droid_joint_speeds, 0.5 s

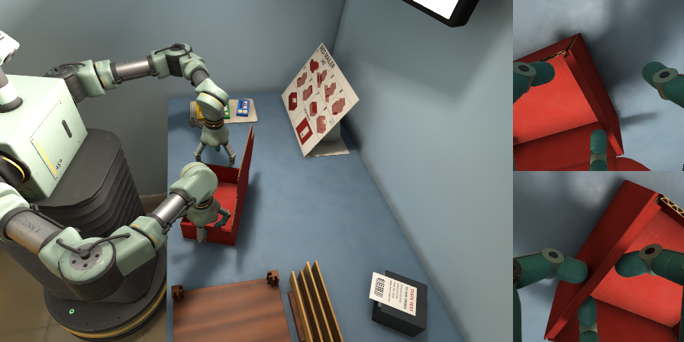R joints 94 32 -93 95 -117 101 126, 526 -134 61, 1 7 -100, 7 99 7, 34, tips 0 -19 129, 22 11 131, -31 5 130. L joints 96 28 -90 93 -121 112 120, 527 116 102, 0 -1 -100, -3 100 -1, 86, tips 0 51 147, 44 -26 147, -44 -25 146. Torso joints 283. Base. Camera 651 -631 870, 1 67 -74, 100 4 5

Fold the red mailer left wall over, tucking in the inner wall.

[0.24, 0.16, 0.12, 0.29, -0.05, 0.04, 0.07, 0.58, 0.000, -0.031, 0.021, 0.020, 0.015, 0.018, -0.011, 0.024, 0.022, -0.06, 0.05, -0.01, 0.02, -0.02, -0.05, -0.01, 0.40, 0.000, 0.000, 0.000, 0.000, 0.000, 0.000, 0.000, 0.000, 0.000, 0.000, 0.000, 0.000, 0.000]
